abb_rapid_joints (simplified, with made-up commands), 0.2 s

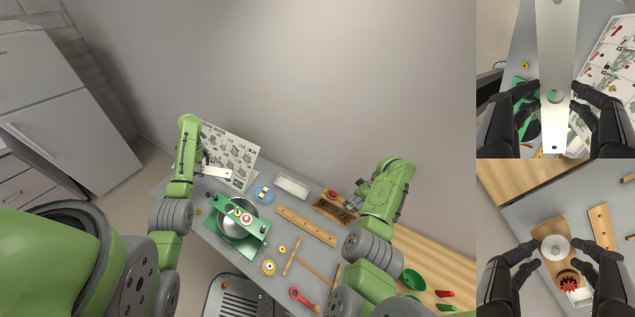R joints 27 11 54 38 133 130 -29, 537 -423 151, 0 0 -100, -71 70 0, 49, tips 18 -33 147, 18 32 146, -18 32 146, -18 -33 147. L joints 12 -6 81 38 61 -149 -131, 522 289 226, 0 0 -100, 100 1 0, 44, tips 18 29 146, 18 -30 146, -18 -30 146, -18 30 146. Torso joints 822. Base. Camera 111 17 826, 64 14 -75, 22 -98 0
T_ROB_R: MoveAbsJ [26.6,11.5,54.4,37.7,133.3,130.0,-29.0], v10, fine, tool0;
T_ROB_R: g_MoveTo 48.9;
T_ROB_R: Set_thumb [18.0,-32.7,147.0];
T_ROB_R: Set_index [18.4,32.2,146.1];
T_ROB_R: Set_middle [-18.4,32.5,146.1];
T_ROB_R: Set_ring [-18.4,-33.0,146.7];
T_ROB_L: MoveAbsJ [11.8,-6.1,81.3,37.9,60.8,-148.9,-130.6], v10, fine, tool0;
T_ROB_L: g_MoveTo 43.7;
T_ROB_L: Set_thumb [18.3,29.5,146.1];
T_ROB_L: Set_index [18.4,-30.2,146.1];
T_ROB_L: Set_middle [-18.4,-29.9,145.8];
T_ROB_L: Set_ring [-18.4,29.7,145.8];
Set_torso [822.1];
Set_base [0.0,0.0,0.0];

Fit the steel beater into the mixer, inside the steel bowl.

T_ROB_R: MoveAbsJ [26.6,11.6,53.6,37.8,133.9,129.1,-29.0], v30, fine, tool0;
T_ROB_R: g_MoveTo 49.2;
T_ROB_R: Set_thumb [18.0,-32.7,147.1];
T_ROB_R: Set_index [18.4,32.1,146.0];
T_ROB_R: Set_middle [-18.4,32.0,146.0];
T_ROB_R: Set_ring [-18.4,-32.4,145.9];
T_ROB_L: MoveAbsJ [11.8,-6.1,81.3,37.8,60.9,-148.9,-130.5], v10, fine, tool0;
T_ROB_L: g_MoveTo 28.7;
T_ROB_L: Set_thumb [18.1,8.4,139.1];
T_ROB_L: Set_index [17.4,-0.2,135.1];
T_ROB_L: Set_middle [-19.4,1.1,134.8];
T_ROB_L: Set_ring [-19.4,-1.2,133.8];
